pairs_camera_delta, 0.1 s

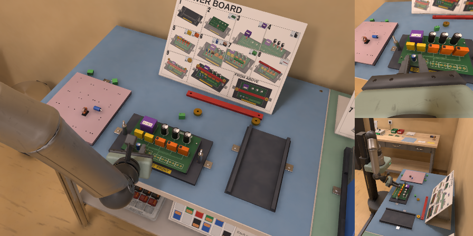R -112 84 882, 8 -32 94, 99 14 -4, 22. Base. Camera 760, 6 -65 -76

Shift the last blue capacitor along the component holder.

position x=+1 y=-9 z=-11 rotation rx=+0.0 ry=+0.4 rz=-0.3
